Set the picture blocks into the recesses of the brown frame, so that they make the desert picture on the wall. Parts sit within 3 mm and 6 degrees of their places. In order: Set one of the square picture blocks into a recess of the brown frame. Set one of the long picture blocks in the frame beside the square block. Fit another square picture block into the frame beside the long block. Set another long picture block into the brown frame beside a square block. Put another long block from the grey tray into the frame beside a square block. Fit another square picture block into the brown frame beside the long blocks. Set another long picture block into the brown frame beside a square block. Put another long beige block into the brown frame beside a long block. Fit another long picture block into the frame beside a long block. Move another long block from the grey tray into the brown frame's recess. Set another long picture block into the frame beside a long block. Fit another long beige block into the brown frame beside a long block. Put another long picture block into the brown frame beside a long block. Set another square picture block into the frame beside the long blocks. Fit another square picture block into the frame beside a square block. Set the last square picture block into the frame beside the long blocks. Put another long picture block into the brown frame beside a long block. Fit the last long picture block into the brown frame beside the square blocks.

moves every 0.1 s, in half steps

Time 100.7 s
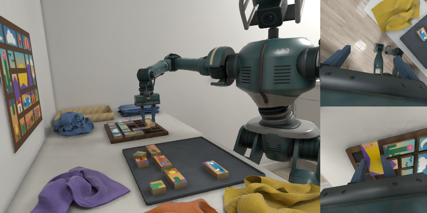C511 R482567520500600499405500470036e520500584 L605513373500600500426500567110e677477379

R430500585
R434502583
R438508575501500502500
R446516562
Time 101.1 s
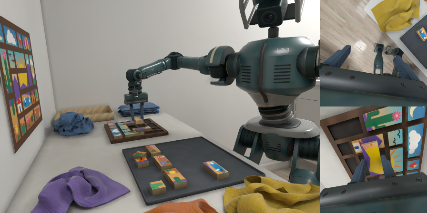C511 R468567537500600499405500469036e523498586 L605513373500600500426500567110e677476379

R461524545
R475530527
R489530512
R498524504
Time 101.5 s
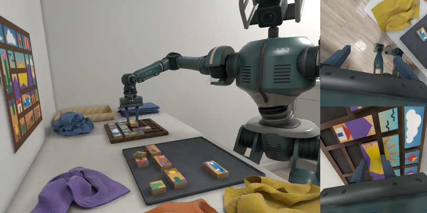C511 R462573544500600500405500469036e522499585 L605513373500600500426500567110e677476379

R502514499
R502504499
hold
hold
R500504500
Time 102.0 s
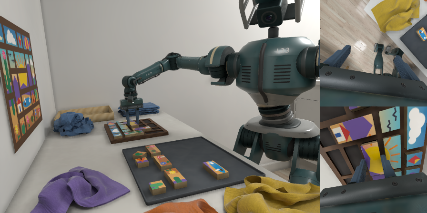C511 R462575544499600500405499469036e521499585 L605513373500600500426500567110e677476379

R500508500
R500510500
R500510500
R500510500
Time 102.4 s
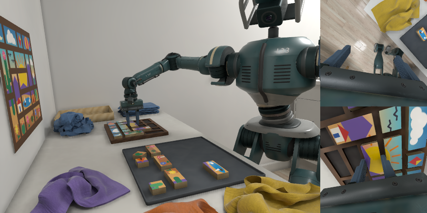C511 R462577544499600500405499469036e521499585 L605513373500600500426500567110e677476379

R500508500
R500504500
hold
hold
R500502500499500498510
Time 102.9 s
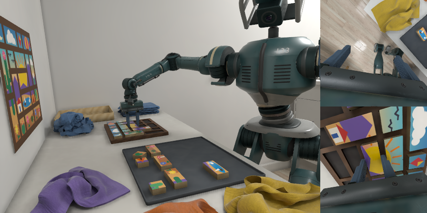C511 R462578544499600500405499469036e521499585 L605513373500600500426500567110e677476379

R500502500499500498503
R500494500500500500500
R499476498
R501464494
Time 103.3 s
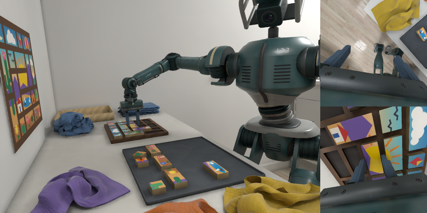C511 R462576544500600500405500469039e521499585 L605513373500600500426500567110e677476379

R506462484
R511468468500500500508
R517476444
R524486422
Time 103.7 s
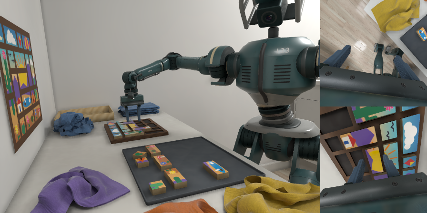C511 R464569537499600500405499469047e521499585 L605513373500600500426500567110e677476379

R529496409
R532500402
R532500399
R534500398
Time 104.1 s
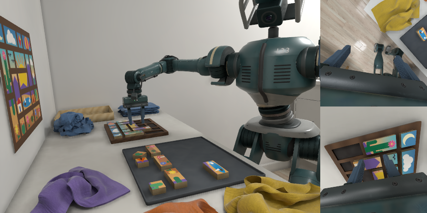C511 R470568517500600500405499469047e513504578 L605513373500600500426500567110e677476379

R534502398
R532500399
R532500399
R532500399e456532426
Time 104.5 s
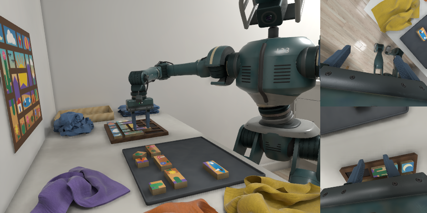C511 R477568495500600500405499469047e503512566 L605513373500600500426500567110e677476379

R532500399e458524419
R531500398e463528416
R534500398e468530410
R533502401500502500500e475526408
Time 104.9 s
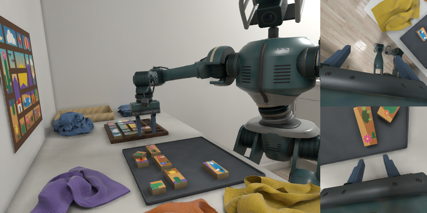C511 R484569474500600500405500470047e495518548 L605513373500600500426500567110e677476379

R532500399e479518404
R531500398
R531500398
R532500399
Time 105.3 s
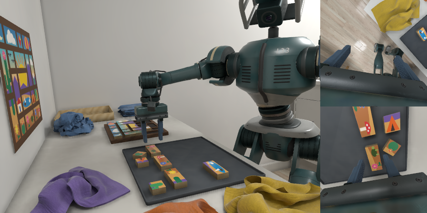C511 R491568452500600500404500470047e492521527 L605513373500600500426500567110e677476379

R532500399
R532500399
R534500398
R532504399
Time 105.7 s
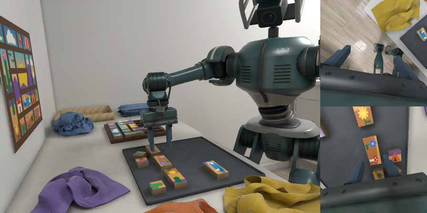C511 R498569430500600500404500470047e494523505 L605513373500600500426500567110e677476379

R532508399
R530514403
R528520414
R520522435
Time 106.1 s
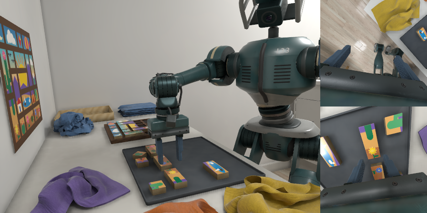C511 R504571410500600500404500470047e503523485 L605513373500600500426500567110e677476379

R513522456
R506516477
hold
hold
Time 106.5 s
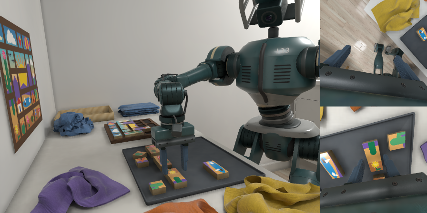C511 R506575404500600500404500470047e507523479 L605513373500600500426500567110e677476379

hold
R500508500
R500518500
R500522500
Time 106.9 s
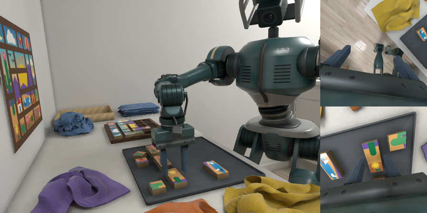C511 R506576404500600500405500470047e507524479 L605513373500600500426500567110e677476379

R500520500500500500485
R500514500
R500508500
hold
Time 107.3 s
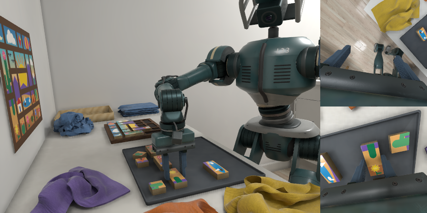C511 R506579404500600500405500470037e507525479 L605513373500600500426500567110e677476379

hold
R500502500500500500495
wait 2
R500482500
R500462500500502500500
R497448510500510500500
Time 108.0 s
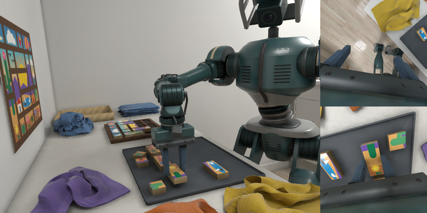C511 R506574404500600500404500472036e507524479 L605513373500600500426500567110e677476379

R496452525500518500500
R491462550500526500500
R490474573500534500500
R487488592502538499500
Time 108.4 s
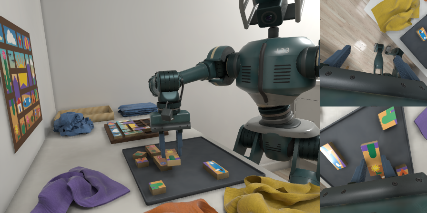C511 R504567416499600499400499492036e500522489 L605513373500600500426500567110e677476379

R486498605502538499500
R484500609502538499500
R483500612502538499500
R485500611502538499500
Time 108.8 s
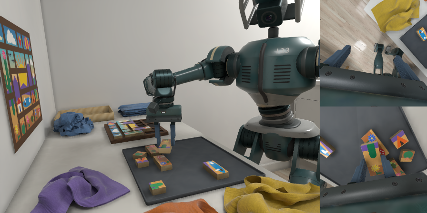C511 R501567439499600499402499520036e493523510 L605513373500600500426500567110e677476379

R483502612502538499500
R485500611500538500500
R485500611500538500500
R483502612502538499500
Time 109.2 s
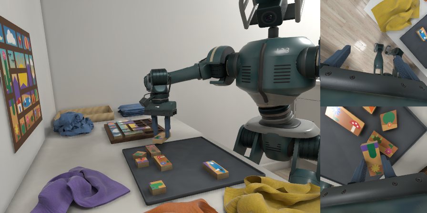C511 R498567463499600499411499546036e493522534 L605513373500600500426500567110e677476379

R482500610502538499500
R484500609502536499500
R485500608500536500500
R485500608500538500500
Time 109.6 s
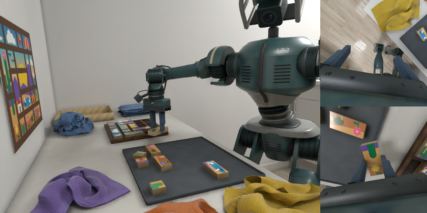C511 R494567486499600499427500569036e499515558 L605513373500600500426500567110e677476379

R484500609500538500500
R483500607502538499500
R484500606502538499500
R484506599500538500500
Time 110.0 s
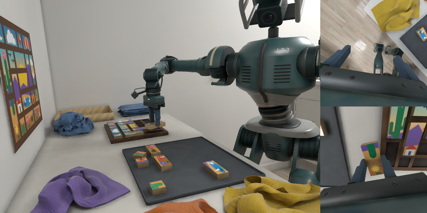C511 R491567506499600500447500585036e513503578 L605513373500600500426500567110e677476379

R488516584500536500500
R491526560502530499500e537476528
R494530536501522502500e519492513
R497528517501512502500
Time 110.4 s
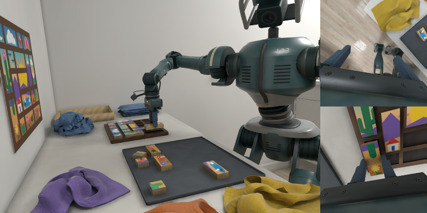C511 R489572520499600500466500594036e521497585 L605513373500600500426500567110e677477379

R499524506
R500516500
hold
hold
hold
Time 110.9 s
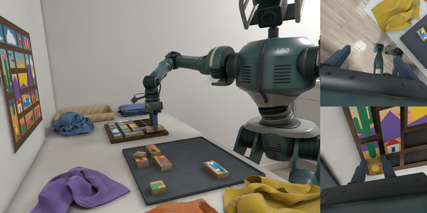C511 R489575520499600500468499595036e521497585 L605513373500600500426500567110e677476379

R500502500
R500506500
R500510500
R500510500
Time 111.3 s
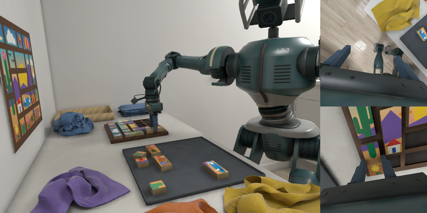C511 R489577520499600500468499595036e521497584 L605513373500600500426500567110e677476379

R500510500
R500510500499500498500
hold
hold
hold
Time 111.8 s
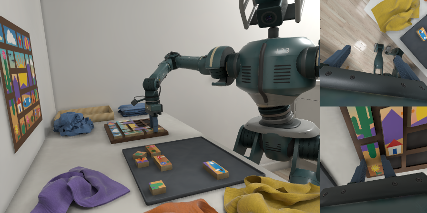C511 R489578520500600500468500595036e520498584 L605513373500600500426500567110e677476379

R500500500500500500510
R500500500500500500503
R500492500
R500478500
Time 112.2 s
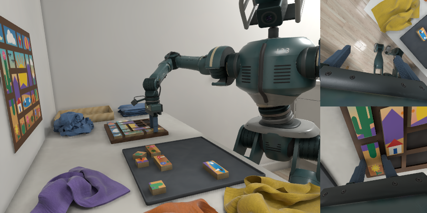C511 R489578520500600500468500595040e520497584 L605513373500600500426500567110e677476379

R503466493500496500500
R507462485500488500500
R514468468500478500508
R524476444500468500500
